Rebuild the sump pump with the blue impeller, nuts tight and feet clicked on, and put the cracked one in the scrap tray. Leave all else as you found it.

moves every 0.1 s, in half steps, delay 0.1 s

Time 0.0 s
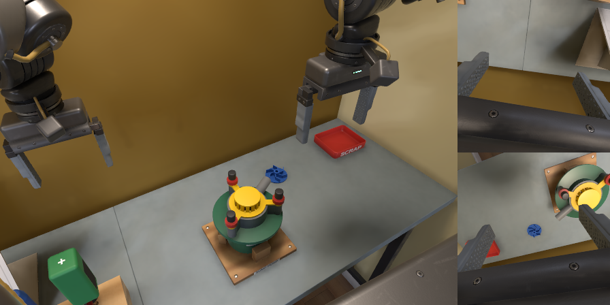C540 R540576352500600500409500459110e607494337 L427589344500600500409500459110e432516281

hold
R481508494500512500500
R452522484500532500500
R422536475500550500500
R405544469500560500500
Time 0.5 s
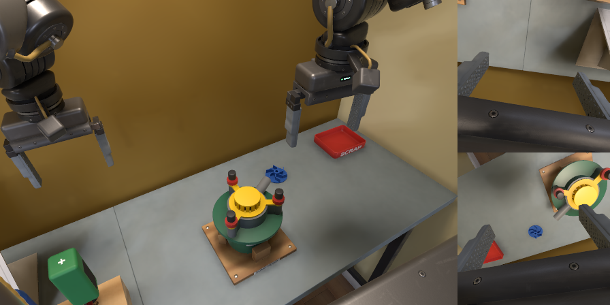C540 R535579350500600500404500472110e603494338 L427589344500600500409500459110e432516281

R397546467500564500500
R398546465500564500500
R400546466501566503500
R400546466501566503500
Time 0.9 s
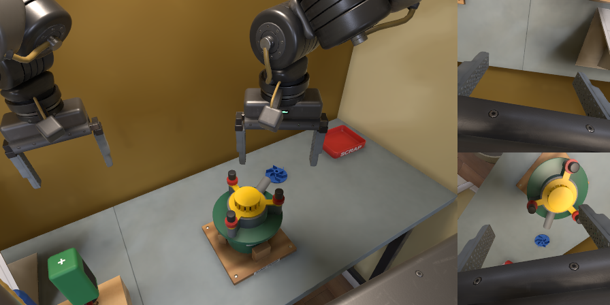C540 R515588344501600500401501515110e583500341 L427589344500600500409500459110e432516281

R409540470499558502500
R424534476500548500500
R452522484502532501500
R479510493
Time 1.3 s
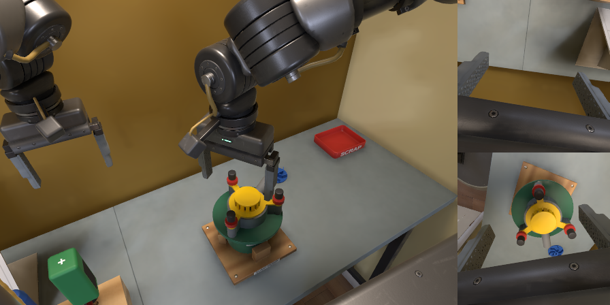C540 R498596338501600500414501550110e564509340 L426589344500600500409500459110e432516281

hold
R502498501499500502500
R502500501
R499506502500500500460
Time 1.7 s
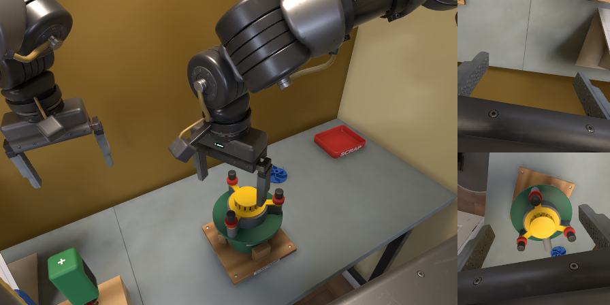C540 R496596338500600500415500553110e562511340 L427589344500600500409500459110e432516281

R499528502500500500460
R499548502500500500460
R499560502
R498560503500500500460
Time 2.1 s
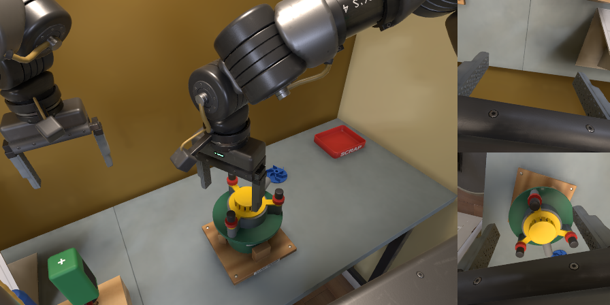C540 R496603338500600500415500553089e560513342 L427589343500600500409500459110e432516281

R499556502500500500460
R498550499500500500469
R501544498
R500538500
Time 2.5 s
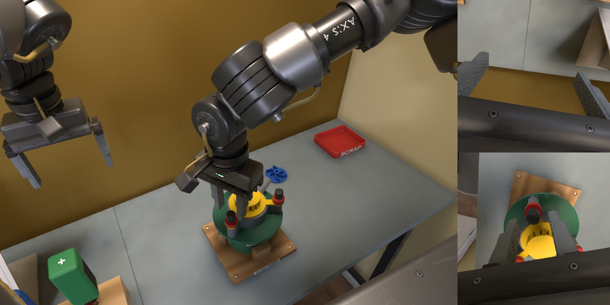C540 R496613338500600500415500553036e557519346 L427589344500600500409500459110e432516281

R502522501
hold
R500500500
hold
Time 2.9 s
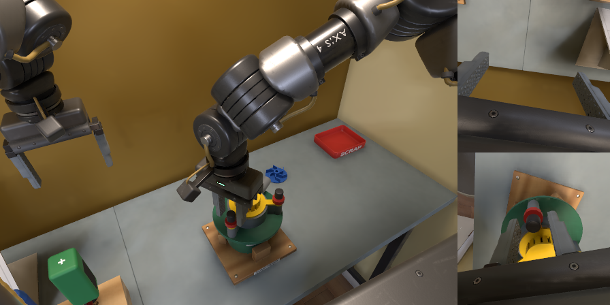C540 R496617338500600500415500553036e555521347 L427589344500600500409500459110e432516281

R500500500500500500464
hold
hold
hold
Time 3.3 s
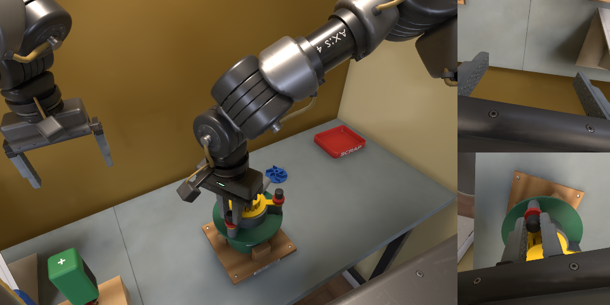C540 R496617338500600500415500553017e555521347 L427589344500600500409500459110e432516281

hold
R500482500
R500456500
R511436513e531460485
R530444536e544462499
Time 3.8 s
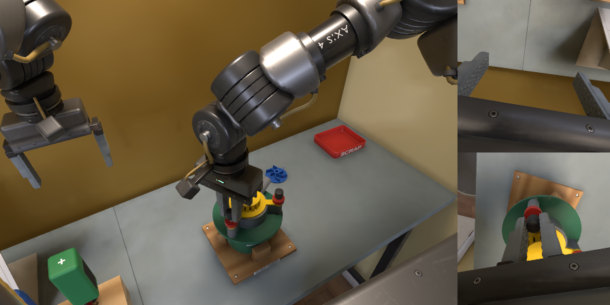C540 R496614338500600500415500553017e556520346 L427589344500600500409500459110e432516281

R551464561
R566482583
R572496591
R575500595
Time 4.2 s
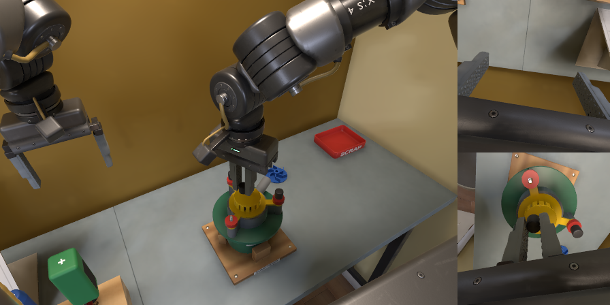C540 R504606348500600500415500553017e567514350 L427589343500600500409500459110e432516281

R576500593
R576500593
R578500594
R576500593
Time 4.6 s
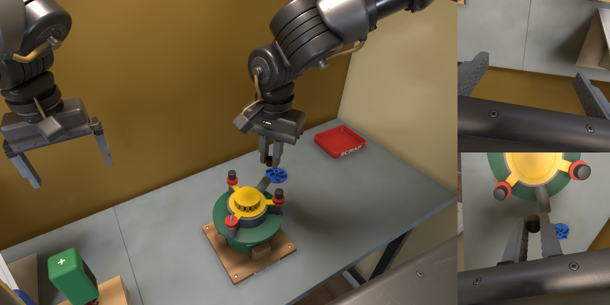C540 R519606367500600500415500553017e580513358 L427589343500600500409500459110e432516281

R576500593
R576500593e563522543
R572508591e562538553
R572524589e557550557
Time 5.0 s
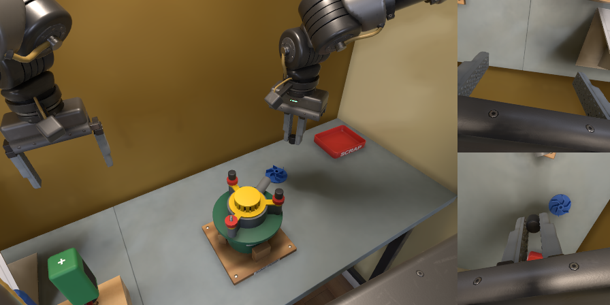C540 R534606385500600500415500553017e593515365 L427589344500600500409500459110e432516281

R561552576e540552550
R546582556e529566555
R525604533e514576556
R510616515
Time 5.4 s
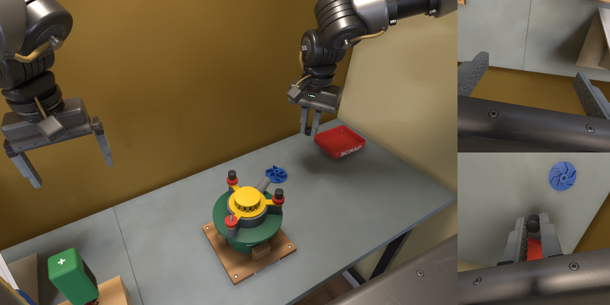C540 R546615400500600500415500553017e602525376 L427589344500600500409500459110e432517281

R503620504
R501620498e494584540
R501612498e497588537
R498604499
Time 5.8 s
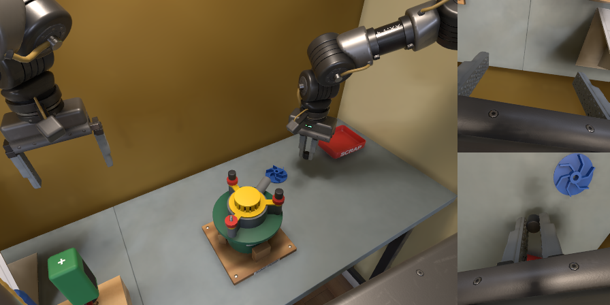C540 R548638402501600500415500553017e601541385 L427589344500600500409500459110e432516281

R500584500
R500558500
R500530500
hold
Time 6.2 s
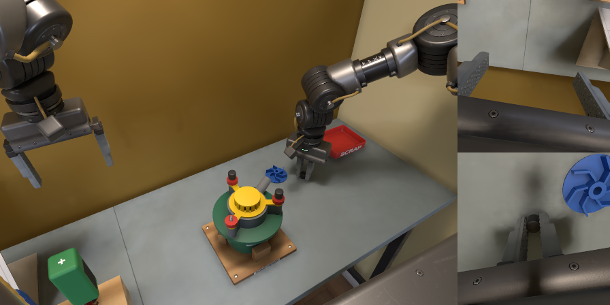C540 R548656402500600500415500553017e600554390 L427589344500600500409500459110e432516281

hold
hold
R498500499500500500520
hold
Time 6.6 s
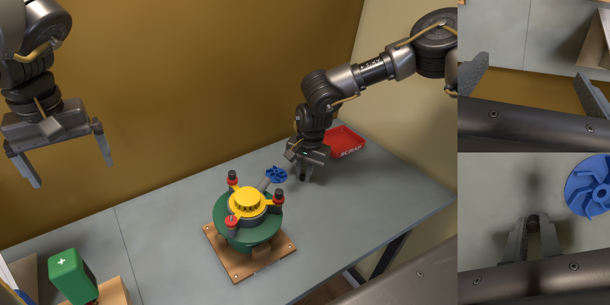C540 R548657402500600500415500553017e600555390 L427589344500600500409500459110e432516281

hold
hold
R500492500
R500460500
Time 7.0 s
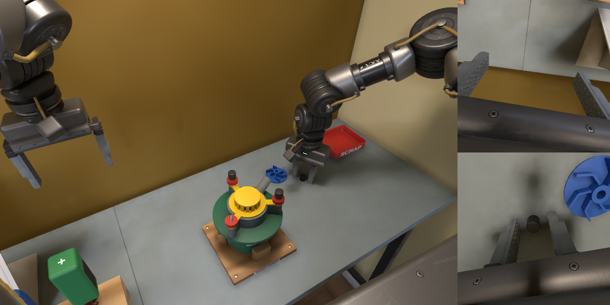C540 R548657402500600500415500553037e599555390 L427589344500600500409500459110e432516281

R500426500
R501398498
R501388498
R500384500
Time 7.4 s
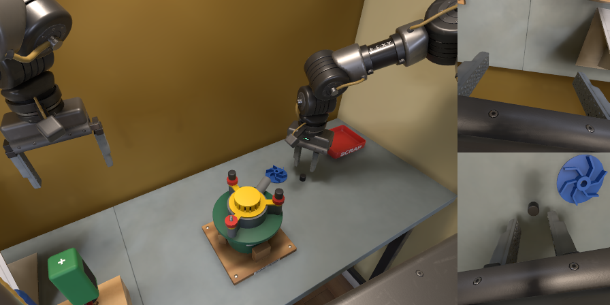C540 R548642402500600500415500553037e601548388 L427589344500600500409500459110e432516281

R500386500
R497386494
R492390482
R480402459e491436458
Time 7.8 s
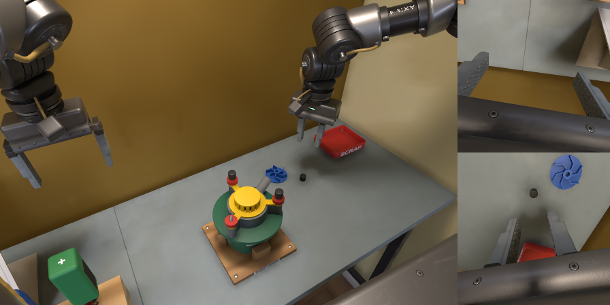C540 R547620401500600500415500553037e604534382 L427589344500600500409500459110e432516281

R466422435
R455452413
R449478403
R447494399
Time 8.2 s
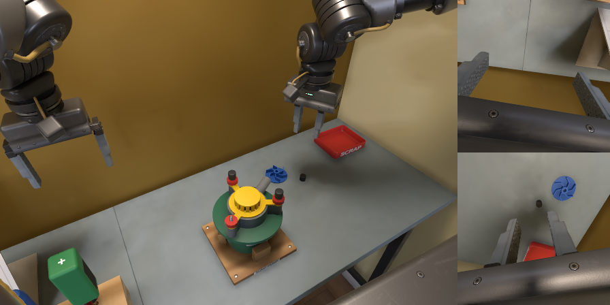C540 R540606388500600501415500553037e601523375 L427589343500600500409500459110e432516281

R445500398
R447502399
R447502399
R447502399
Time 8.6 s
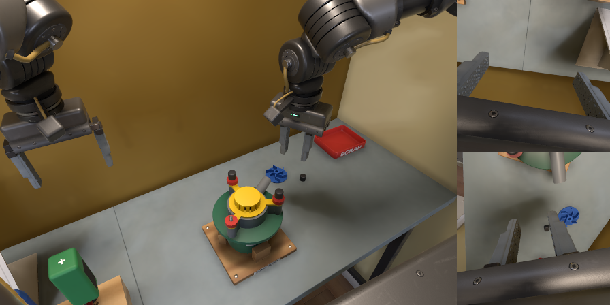C540 R530606368500600501415500553037e592522371 L427589344500600500409500459110e432516281

R452512406
R467536436e450514490
R485556469e467526506
R495556493
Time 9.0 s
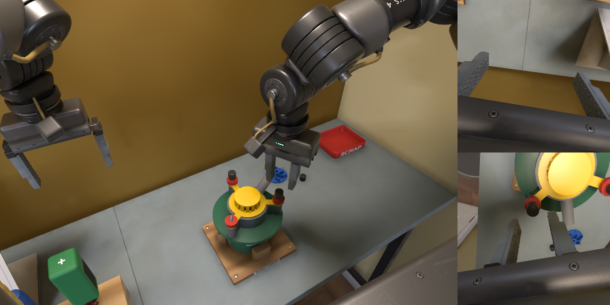C540 R521610352501600501415500553037e580522367 L427589343500600500409500459110e432516281

R500540500
R500520500
hold
hold
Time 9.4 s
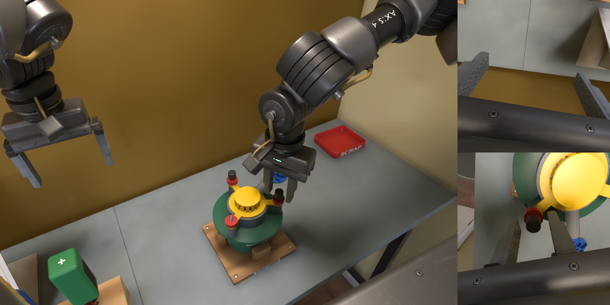C540 R521618352500600500415500553037e577527370 L427589344500600500409500459110e432516281

hold
hold
hold
R500498500500500500464
hold
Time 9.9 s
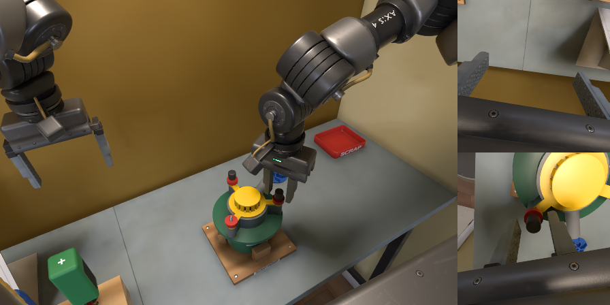C540 R521617352500600500415500553037e577527370 L427589344500600500409500459110e432516281

hold
hold
hold
hold
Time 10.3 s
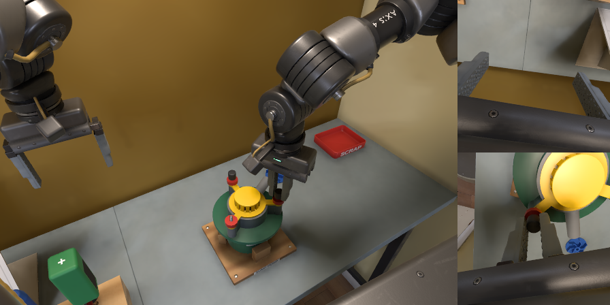C540 R521617352500600500415500553017e577527370 L427589344500600500409500459110e432516281

R500494500
R500472500
R504446505500502500500
R521434523500512500500
R542450544500524500500
R559474570500538500500
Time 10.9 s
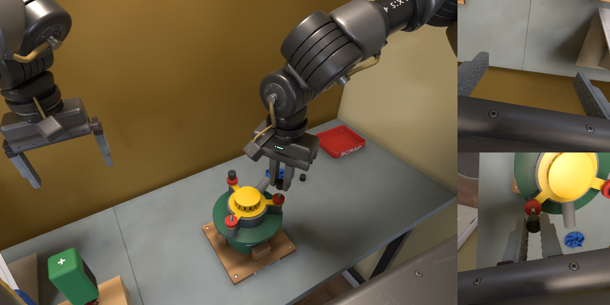C540 R522609353500600500417500556017e581522368 L427589343500600500409500459110e432516281

R571490586500544500500
R579500593500548500500
R578502590500548500500e579498515
R578500590500550500500e576492504
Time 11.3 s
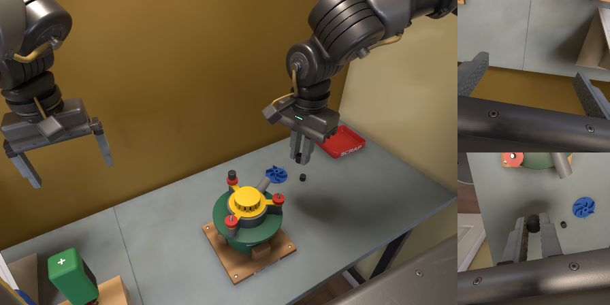C540 R535606369500600500435500576017e597523373 L427589344500600500409500459110e432517281

R576502589501550498500e569498504
R574518585501552498500e561520518
R568540579501552498500e552534527
R554570563500550500500
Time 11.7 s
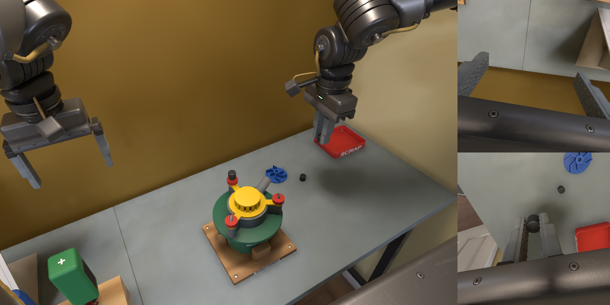C540 R550607386500600500465500594017e611523375 L427589343500600500409500459110e432517281

R535594543502546501500
R518610521503540499500
R505616507501534498500
R500618500500528500500
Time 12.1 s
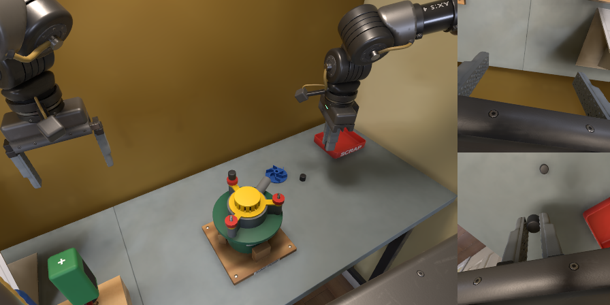C540 R559624396500600500497500600017e616535383 L427589344500600500409500459110e432516281

R498616499500528500500
R501610498502526501500
R500594500502522501500
R501568498502514501500
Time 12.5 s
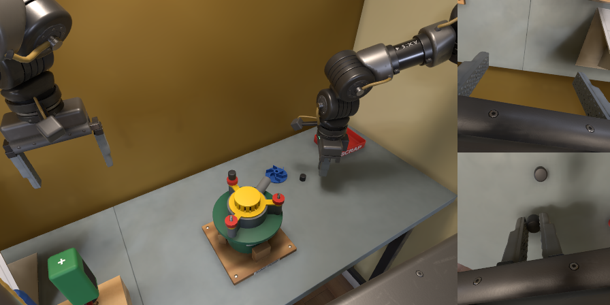C540 R558647396501600500516500599017e613551390 L427589344500600500409500459110e432516281

R500544500
R500520500
hold
hold
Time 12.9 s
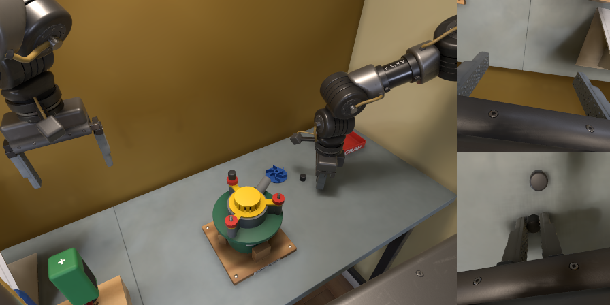C540 R559657395500600500523500597017e612558392 L427589344500600500409500459110e432516281

R500502500499500502520
hold
hold
hold
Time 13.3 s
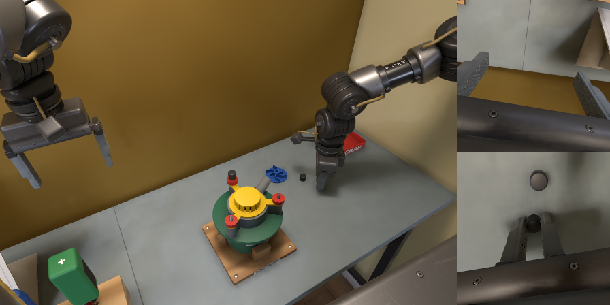C540 R559657395500600500523500597026e613558392 L427589344500600500409500459110e432516281

hold
R498476499
R498442499
R500410500
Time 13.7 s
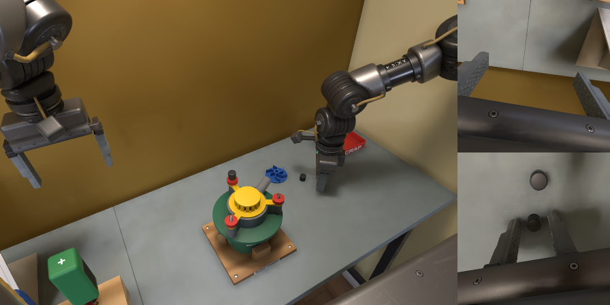C540 R558655396499600500523500597037e613558392 L427589344500600500409500459110e432517281

R501392498
R501386498
R500384500e509424468
R497386498e504424465
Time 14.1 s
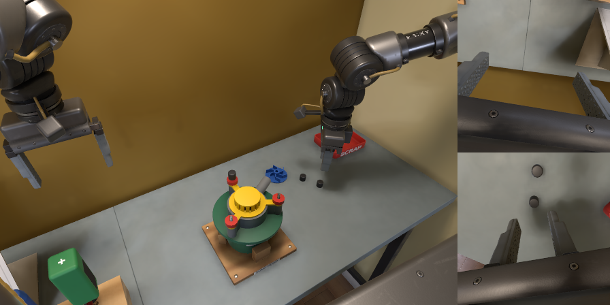C540 R558634395499600500523500597037e616546388 L427589344500600500409500459110e432516281

R490386494e492416457
R471396486e474420453
R448410475
R422438463
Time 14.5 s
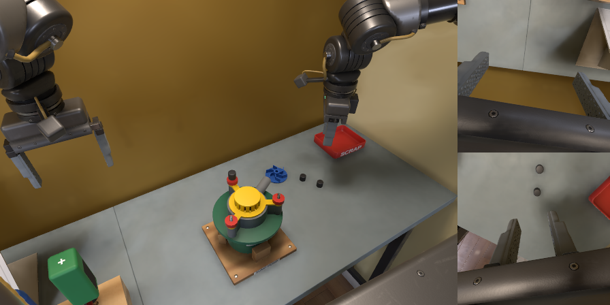C540 R555612394499600500523500597037e615530379 L427589344500600500409500459110e432516281

R405466456
R398488454
R394498452
R395500450
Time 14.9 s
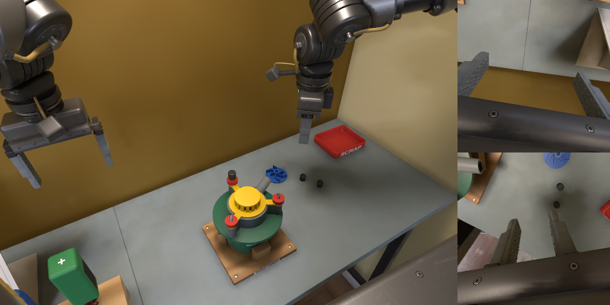C540 R536606385500600500523500597037e600524375 L427589344500600500409500459110e432517281

R396500448500500500500
R397500451
R395502450e399504455
R397504451
